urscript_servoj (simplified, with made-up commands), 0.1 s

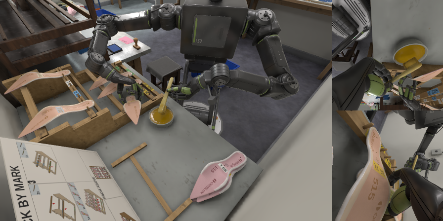R joints 62 77 -70 97 132 -69 -131, 429 -307 847, 48 33 -81, -58 82 -1, 56, tips 14 11 124, 21 80 125, 4 83 125, -10 40 66, -22 39 60. L joints 59 23 -66 109 -96 60 -2, 396 -131 906, 11 -99 -6, 28 -3 96, 4, tips 14 -38 124, 21 -55 122, 4 -59 125, -12 -55 120, -28 -65 110. Torso joints 329. Base. Camera 924 -16 1387, -65 -16 -75, -23 97 -1
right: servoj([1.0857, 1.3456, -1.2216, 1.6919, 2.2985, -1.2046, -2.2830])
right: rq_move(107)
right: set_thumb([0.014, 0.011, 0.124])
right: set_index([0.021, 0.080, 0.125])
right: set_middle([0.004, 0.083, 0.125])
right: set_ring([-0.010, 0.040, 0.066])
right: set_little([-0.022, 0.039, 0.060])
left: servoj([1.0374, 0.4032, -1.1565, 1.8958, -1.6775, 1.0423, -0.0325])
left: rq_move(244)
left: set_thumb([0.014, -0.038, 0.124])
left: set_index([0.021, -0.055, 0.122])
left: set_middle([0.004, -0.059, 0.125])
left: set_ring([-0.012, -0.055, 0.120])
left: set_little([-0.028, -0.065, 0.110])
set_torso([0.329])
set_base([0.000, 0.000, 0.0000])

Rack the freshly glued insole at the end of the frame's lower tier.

right: servoj([1.0861, 1.3455, -1.2217, 1.6927, 2.2974, -1.2035, -2.2822])
right: set_thumb([0.014, 0.010, 0.124])
right: set_little([-0.021, 0.039, 0.060])
left: rq_move(255)
left: set_thumb([0.016, -0.052, 0.119])
left: set_index([0.021, -0.047, 0.119])
left: set_ring([-0.011, -0.053, 0.119])
set_base([0.000, 0.000, -0.0002])
